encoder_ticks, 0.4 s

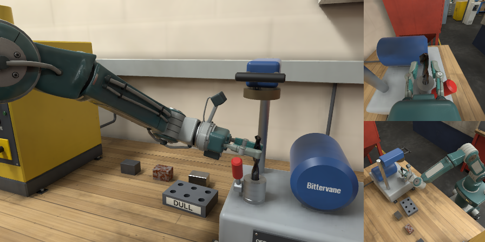R joints 11 31 92 87 -67 121, 589 -292 1106, 18 -97 -17, -98 -18 0, 27. Camera 76 -423 1315, 82 50 -27, 52 -85 -1
2168,2397,3091,3041,1287,3427,27

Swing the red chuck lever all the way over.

2146,2385,3114,3053,1271,3438,27
